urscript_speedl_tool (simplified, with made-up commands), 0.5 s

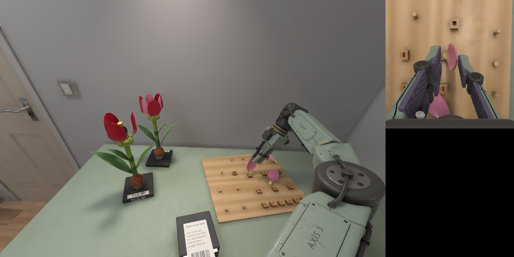R 302 471 511, -44 90 -8, -14 2 99, 24. Base. Head 14 31. Camera 590, 0 52 85, 100 0 0

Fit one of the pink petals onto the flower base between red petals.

speedl(in_tool([0.001, 0.001, 0.055, 0.00, 0.00, 0.00]), a=5)
rq_move(205)
set_base([0.000, 0.000, 0.000])
set_head([0.00, 0.00])
